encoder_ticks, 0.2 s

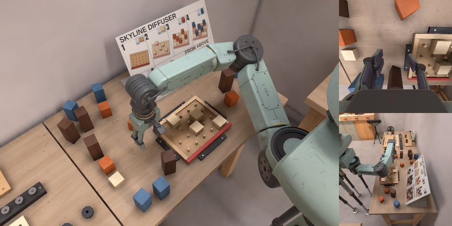R joints 29 109 -77 113 -67 94 -98, 588 223 951, 0 0 -100, 9 -100 0, 62. Torso joints 618. Base. Camera 168 457 1749, 46 -36 -81, -62 -79 0
2375,3291,1167,3334,1283,3114,933,62,618,0,0,2048

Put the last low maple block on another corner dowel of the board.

2286,3310,1140,3293,1287,3096,975,62,617,0,0,2048
